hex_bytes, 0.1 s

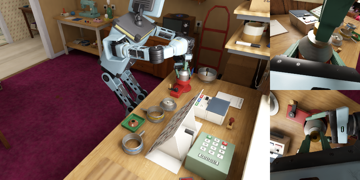R 364 734 1320, -1 100 -1, -5 1 100, 31. L 365 805 1311, 8 33 -94, -100 -1 -9, 85. Base. Camera 1687, -2 58 81, 100 3 0

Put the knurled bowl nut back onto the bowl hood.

7F98078007FC7FFA85D268008008008008008005D1800800800
